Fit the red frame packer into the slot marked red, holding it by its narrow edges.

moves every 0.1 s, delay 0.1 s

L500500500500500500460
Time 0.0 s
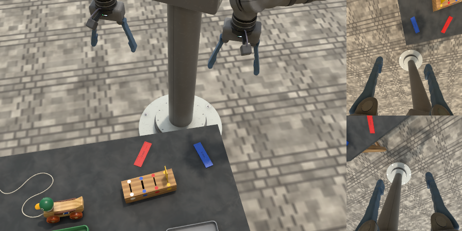C555 R450699458500600500402500519124e379647499 L547689423500600500402500519124e626627449

L494504498500500500460
L485509494499501500460
L472518487499501500460
L459527480498501501460
L449533476497502501460
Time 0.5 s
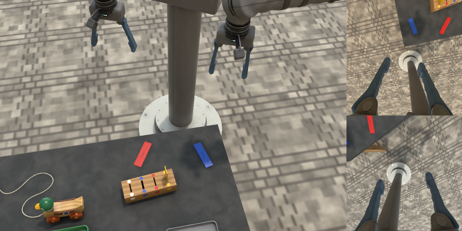C555 R450699458500600500402500519124e379647499 L540693420500600499402500519068e620626444

L444537475497502502470
L443538475497502502500
L443539474496502502500
L443540474496502502500
L443541474496503502500
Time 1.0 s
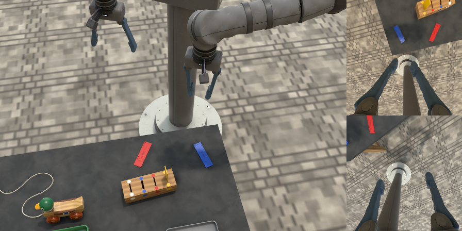C555 R450699458500600500402500519124e379647499 L520707411500600496402500522038e603628432

L443542474495503503500
L444542474495503503500
L445543475495503503500
L446544475494503502500
L448547476494503502500
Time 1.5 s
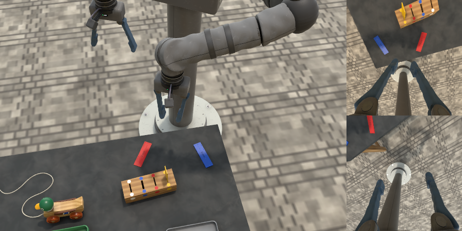C555 R450699458500600500402500519124e379647499 L495726399497599490403500526038e576638422

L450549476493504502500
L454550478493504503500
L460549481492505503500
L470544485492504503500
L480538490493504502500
